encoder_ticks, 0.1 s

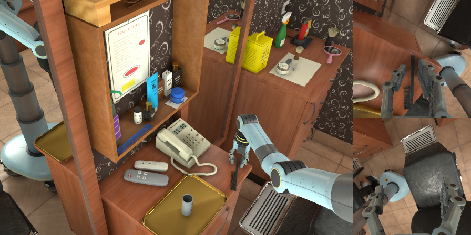R joints 25 9 90 23 -110 161, 513 -248 136, 9 23 -97, 42 -89 -17, 104. L joints 41 5 42 4 -83 156, 580 292 9, 0 0 -100, -35 -94 0, 26. Torso joints 624. Camera -268 721 1067, 73 -13 -67, -14 -99 4
2338,2152,3075,2312,799,3880,104,2519,2104,2528,2090,1098,3824,26,624

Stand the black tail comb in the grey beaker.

2339,2152,3074,2311,799,3880,104,2521,2103,2519,2090,1104,3824,16,624
